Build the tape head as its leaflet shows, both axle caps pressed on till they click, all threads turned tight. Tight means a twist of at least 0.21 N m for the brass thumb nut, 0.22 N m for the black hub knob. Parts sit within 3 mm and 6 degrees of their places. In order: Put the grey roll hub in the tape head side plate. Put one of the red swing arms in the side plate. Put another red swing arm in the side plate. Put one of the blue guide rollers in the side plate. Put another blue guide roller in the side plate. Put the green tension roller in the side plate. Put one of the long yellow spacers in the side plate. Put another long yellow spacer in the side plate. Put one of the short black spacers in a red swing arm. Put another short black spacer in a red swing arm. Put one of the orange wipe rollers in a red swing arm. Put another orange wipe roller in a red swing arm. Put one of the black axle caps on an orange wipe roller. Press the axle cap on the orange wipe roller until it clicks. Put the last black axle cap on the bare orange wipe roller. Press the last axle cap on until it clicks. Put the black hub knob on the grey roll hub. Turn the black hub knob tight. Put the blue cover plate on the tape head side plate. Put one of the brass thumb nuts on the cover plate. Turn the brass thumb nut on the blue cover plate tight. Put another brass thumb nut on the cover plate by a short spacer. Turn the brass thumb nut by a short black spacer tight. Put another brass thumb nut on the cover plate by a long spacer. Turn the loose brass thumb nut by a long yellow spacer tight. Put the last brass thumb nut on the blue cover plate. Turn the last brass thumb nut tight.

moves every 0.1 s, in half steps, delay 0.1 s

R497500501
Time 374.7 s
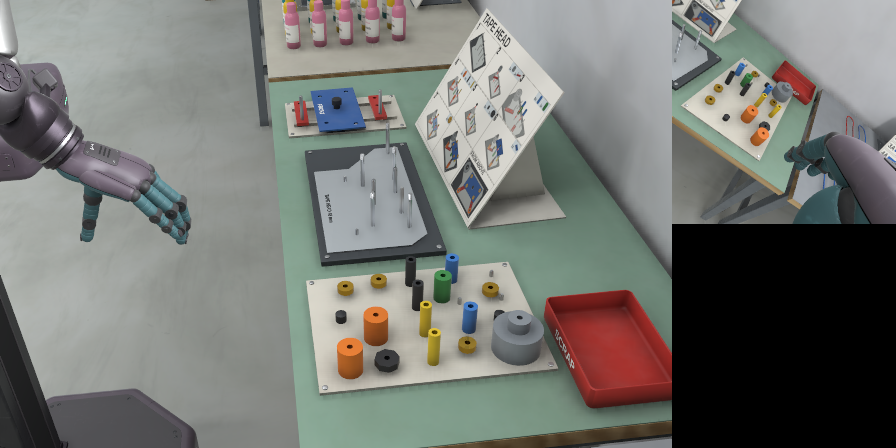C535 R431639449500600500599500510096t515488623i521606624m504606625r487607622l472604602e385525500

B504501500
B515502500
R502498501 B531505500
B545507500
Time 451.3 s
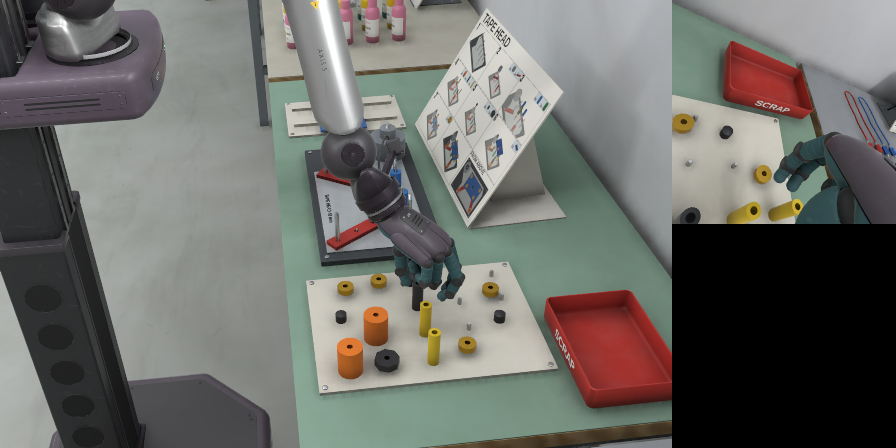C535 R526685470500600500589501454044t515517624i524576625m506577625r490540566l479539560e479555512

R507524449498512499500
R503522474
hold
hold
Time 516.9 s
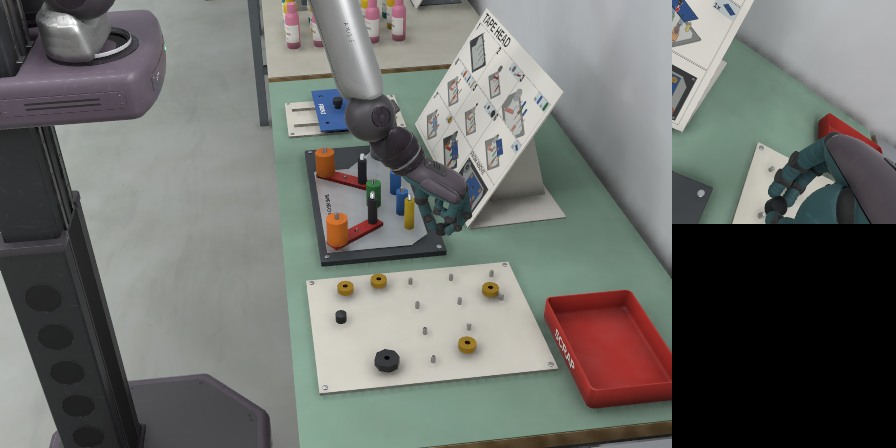C535 R534686516500600500600500494010t515534624i524559625m506560626r490542556l478542551e482554538

R426484612500474500500t500508498m500495498
R424486611502474501500t500506498i499497499m500496498
R426488612502474501500t501509497i499496499
R424490611502474501500t500507498i500497499
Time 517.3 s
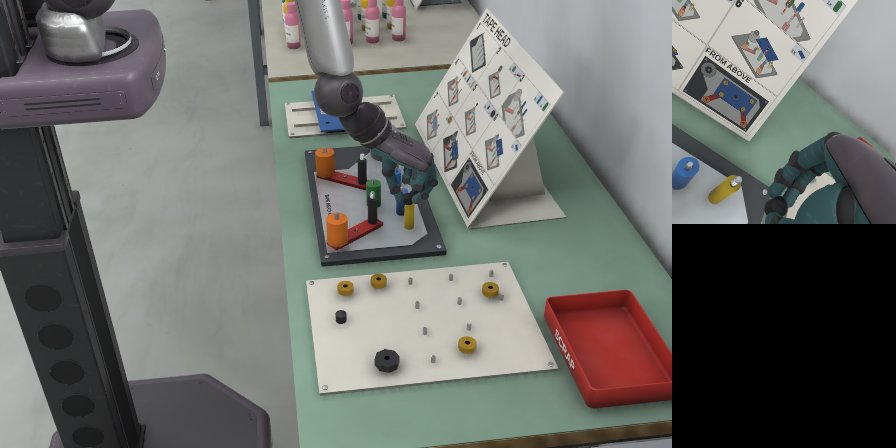C535 R522683535500600500600500509011t515533624i523559625m506560625r490543556l478542551e478549552

R424492611500474500500
R426492612500474500500e460488583
R424494611500474500500e455492583
R424496611500476500500e452494581
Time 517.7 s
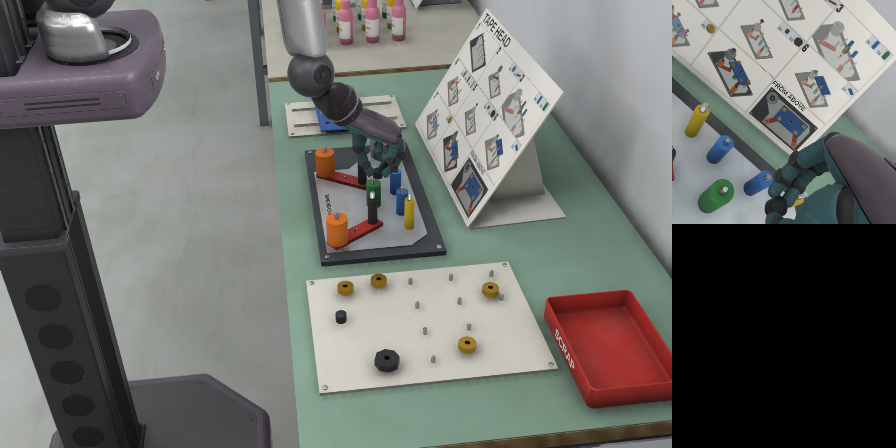C535 R510682554500600500597500524011t515533624i524559625m506560625r490543556l478542551e472546565

R424498611500474500500e450496575
R426500612502474501500e449498573
R430504605502474501500
R434508596502476501500
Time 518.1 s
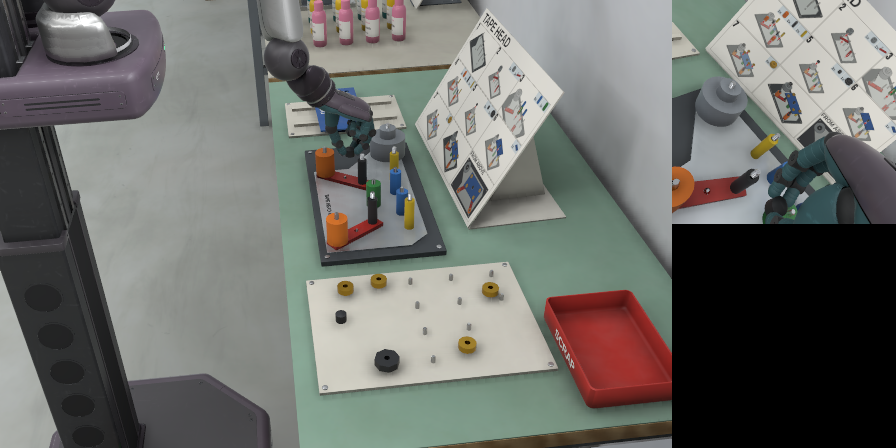C535 R498682573500600500592500538011t515533624i524559625m506560625r490543556l478542551e463545578

R445512577500478500500
R457516559500482500500
R474516536
R486514517
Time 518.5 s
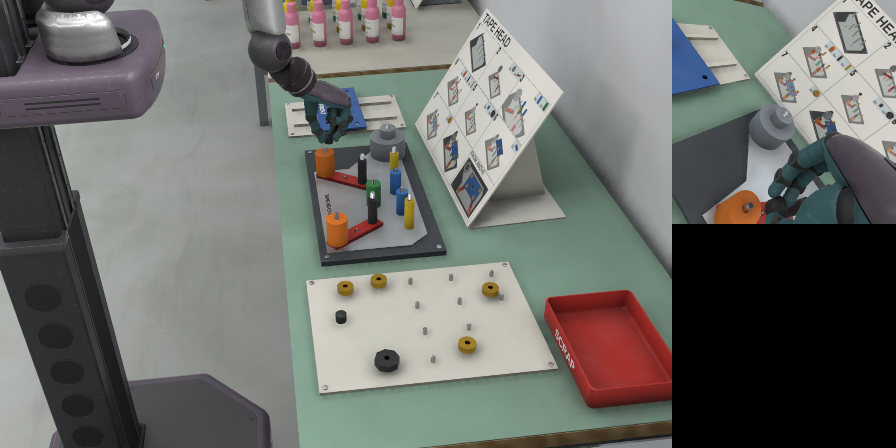C535 R488683588500600500586500550011t515533624i524559625m506560625r490543556l478542551e457546587

R495508504
hold
hold
hold
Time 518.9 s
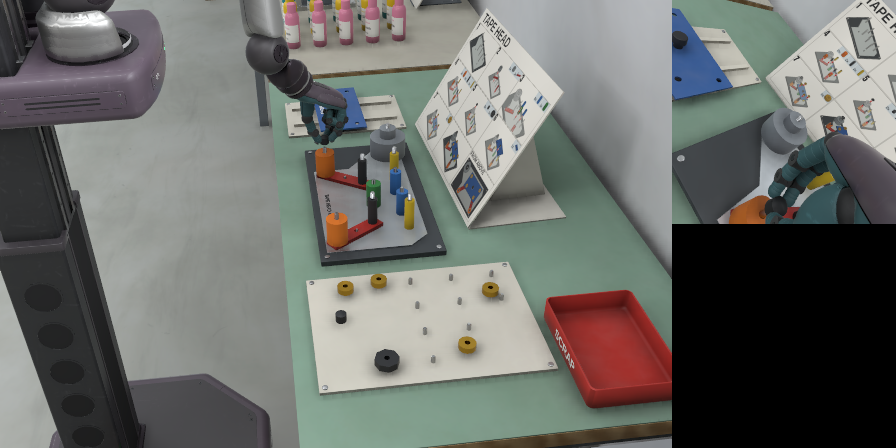C535 R487685591500600500585500552011t515533624i524559625m506560625r490543556l478542551e456548589

hold
R497500496
R498500495
hold
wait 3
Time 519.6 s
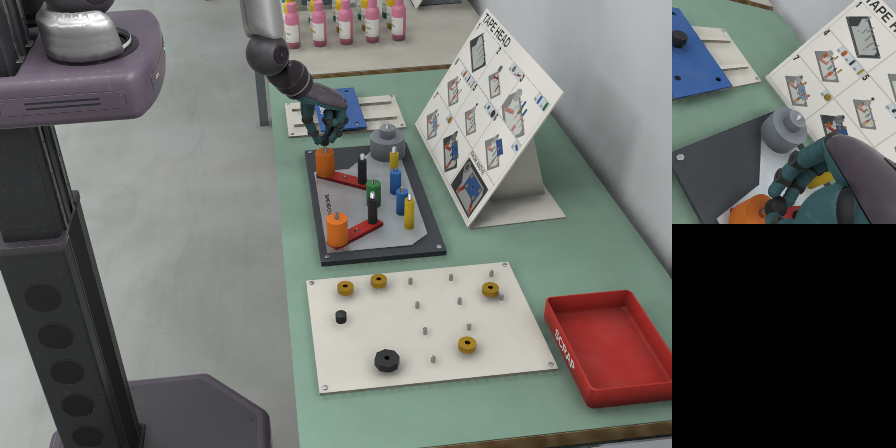C535 R487686590500600500585500552011t515533624i524559625m506560625r490543556l478542551e457548589

R496502498499500497500t501507498i499497499r500500501
R496506498500500496500
R496510498
R496512498500500496500
R498512499
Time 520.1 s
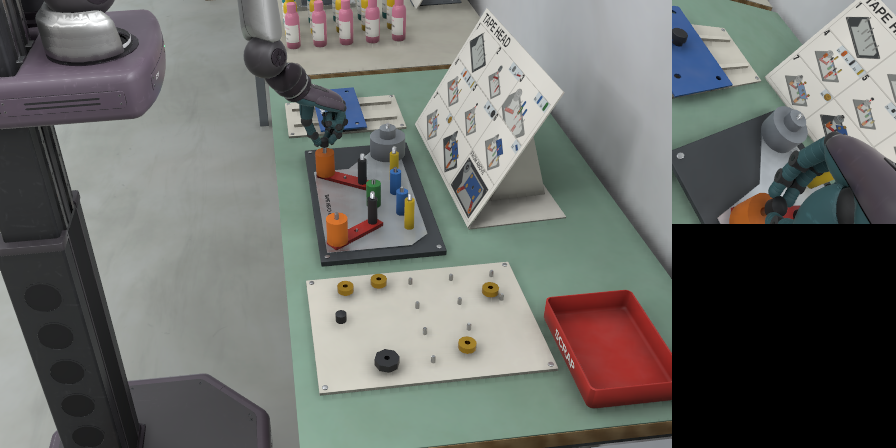C535 R486687590502600500585499552011t515533624i524559625m506560625r490543557l478542551e456550591

R498512499
R499512497
R497510496
hold
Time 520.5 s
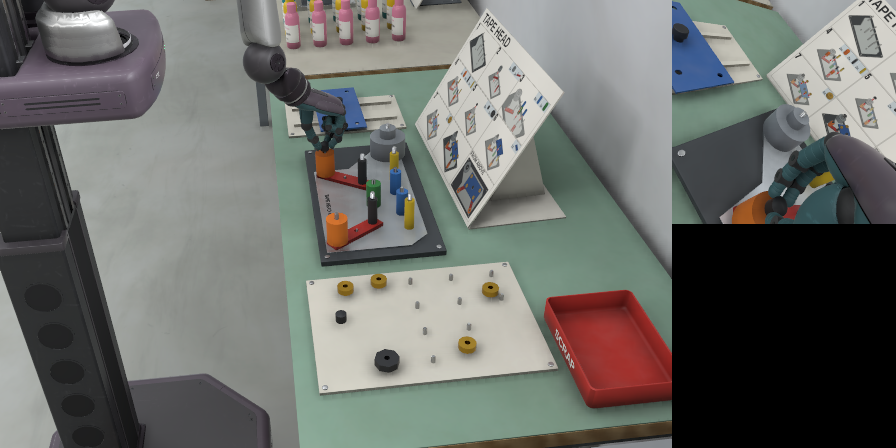C535 R486689590503600500585498552011t515533624i524559625m506560625r490543557l478542551e457553592

hold
hold
R499498497501500503500t501505499i499498500m500497499
R500496496502500505500t500502500i500499500m500499500
R500494496t500499500i500501500m500501500
